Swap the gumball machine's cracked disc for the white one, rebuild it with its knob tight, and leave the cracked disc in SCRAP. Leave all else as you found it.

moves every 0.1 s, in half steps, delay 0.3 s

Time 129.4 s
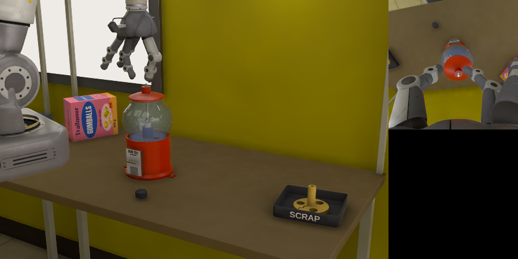C517 R460572611501600500424500566047t500464675i530624658m500534678r470621660e417460532

R499578433500486500500
R502582442500486500500
R505586446498486500500r500503497
R509590453498486500500
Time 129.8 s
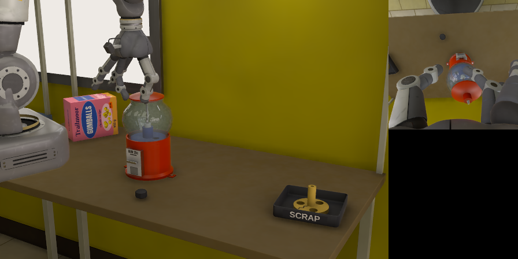C517 R458586595500600500418500557047t500464675i530624657m500534678r470620661e414459528

R508592459500486500500
R509592463500488500500r500503497
R511592467500488500500
R510588475500490498500r500503497
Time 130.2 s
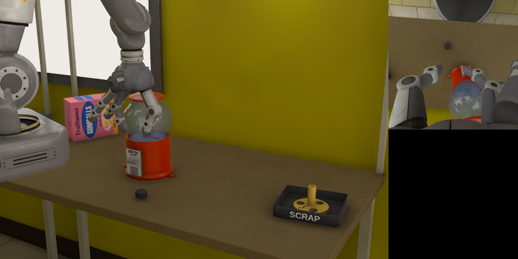C517 R460606584500600500412500548047t500464675i530625657m500534678r470619662e423461532

R506580483502494498500r500507494
R503568490
R503556496500498500500
R500542500r500503497
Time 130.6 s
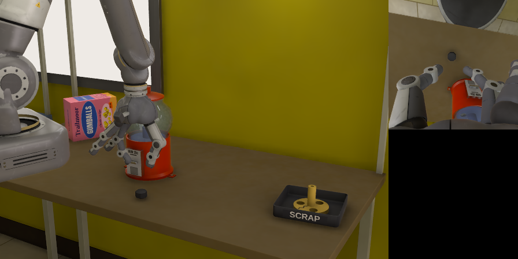C517 R462626578500600500409500541047t500464675i530625657m500534678r470618663e438468541

R500528500
R500512500
hold
R500500500
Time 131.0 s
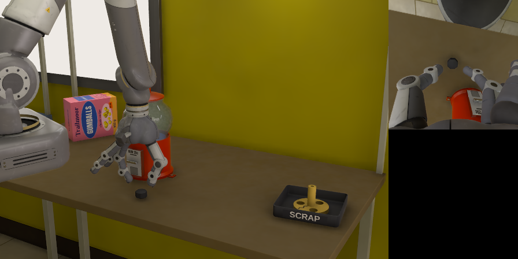C517 R462636578499600500409500541047t500464675i530625657m500534678r470624657e445474549

hold
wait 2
R502516502500498500500
R502534502500494500500
R500538502
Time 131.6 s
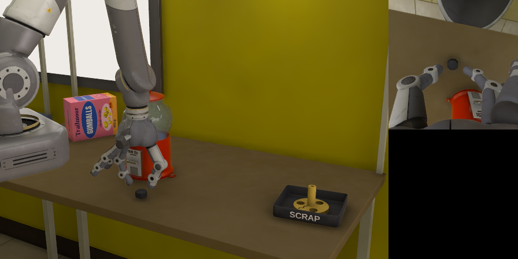C517 R462636578500600500409500541047t500464675i530625657m500534678r470625657e445474549

R500530500
R500516500
hold
hold
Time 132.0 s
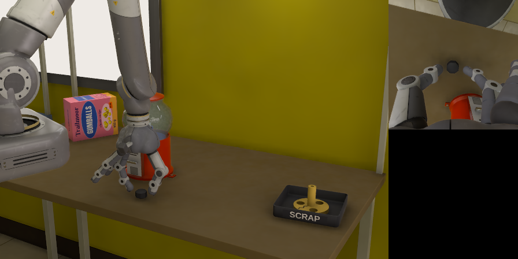C517 R462643578500600500408500538047t500464675i530625657m500534678r470625657e449479555

hold
Rt500504500m500495500
hold
Rt500504500m500495500
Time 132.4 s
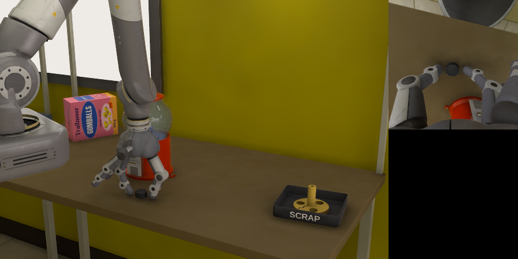C517 R462644578500600500408500538047t500464675i530625657m500534678r470625657e449480556

Rt500504500m500495500
Rt500504500m500495500
Rt500504500m500495500
Rt500504500m500495500
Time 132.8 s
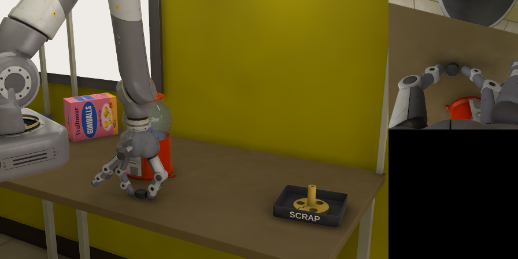C517 R462644578500600500408500538037t500468675i530625657m500528678r470625657e449480556

Rt500504500m500495500
Rt500503499i500499501m500494498r500499501
Rt500510497i500495504m500483494r500494505
Rt500518494i500493506m500472488r500493506
Rt500520493i500492506m500470487r500492506
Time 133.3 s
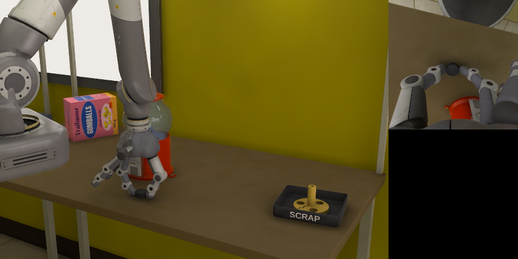C517 R462644578500600500408500538029t500471676i530625657m500524679r470625657e449480556

R500490500t500521493i500492506m500470487r500492506
R500474500t500521492i500492506r500492506
R500456502500498500500i500492505r500492505
R499442506500494500500i500492505r500492505
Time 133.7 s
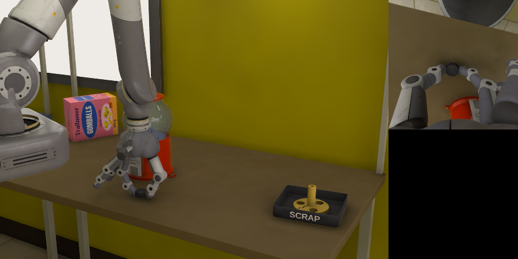C517 R462644578500600500408500538026t500472675i530617663m500521677r470617663e448479555

R500428514500490500500i500492505r500492505
R501414522500488500500i500492505r500492505
R502406529500484500500i500492504r500492505
R502406533500478502500i500492504r500492504
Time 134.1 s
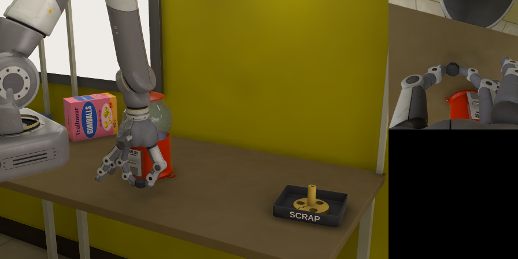C517 R462633579500600500406500535025t500473675i530608669m500521677r470607670e442471545

R501406536500476502500i500493504
R501408538498476502500
R500408542498474500500r500497501
R502408547500474500500
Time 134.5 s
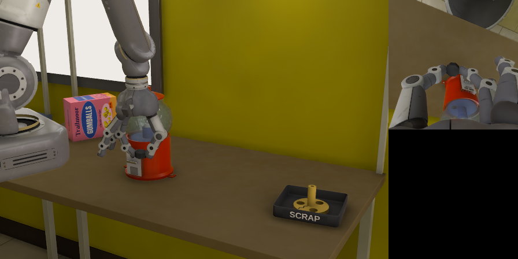C517 R462613586500600500402500522025t500473675i530598674m500521677r470598675e430463534

R501410549500472502500
R503414551500472502500
R502416555500474500500
R502418561500476500500
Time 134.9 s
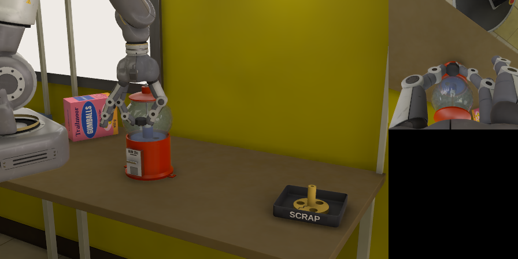C517 R462592595501600500400501502025t500473675i530595677m500521677r470594676e421460530

R503426567500478500500
R504438573500480502500
R504460575500482502500
R502484571500486500500
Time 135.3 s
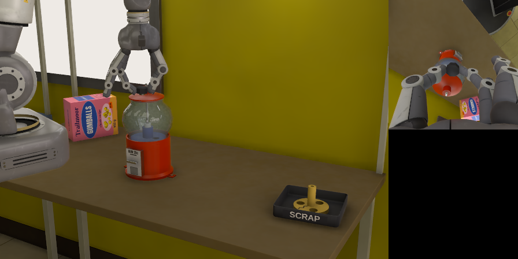C517 R463573607501600500402501483025t500473675i530595677m500521677r470594676e420460531

R502506557500490500500e529518540
R503522539e522514533
R501528522502498498500
R501528508502498498500
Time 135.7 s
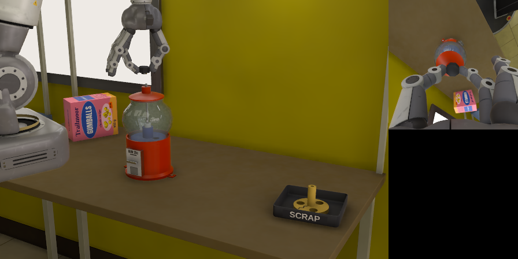C517 R463566623500600499404500470025t500473675i530595677m500521677r470594676e428464539

R500520500
hold
hold
hold
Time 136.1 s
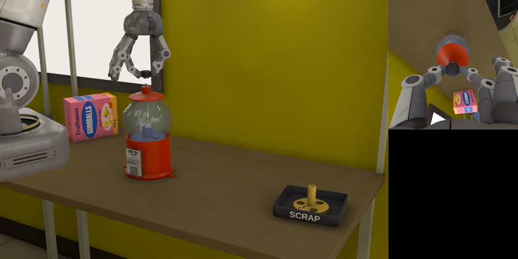C517 R464572627500600499405500468025t500473675i530595677m500521677r470594676e431465542

hold
R500502500
R500504500
R500508500
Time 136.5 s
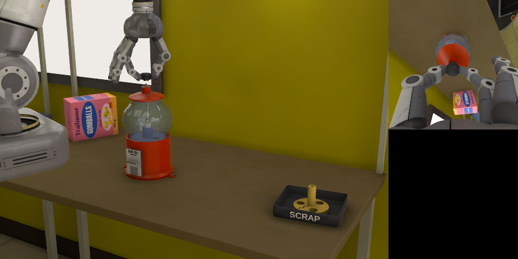C517 R464573627500600500405500468025t500473675i530595677m500521677r470594676e431465542

R500510500
R500508500
R500508498
R500506498
